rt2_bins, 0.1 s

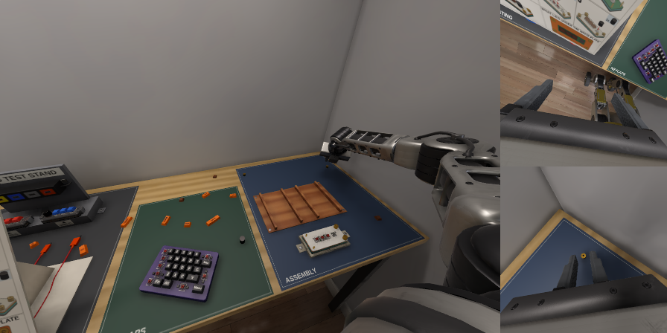R 505 -679 877, 37 -49 -79, -80 -60 0, 24. L 297 314 1081, 0 0 -100, 0 -100 0, 110. Base. Head -29 36. Camera 117 -42 1301, 71 -39 -58, -48 -88 0

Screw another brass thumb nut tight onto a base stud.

0 131 125 128 127 126 131 200 128 128 128 128 128 128 0 128 128 128 128 128
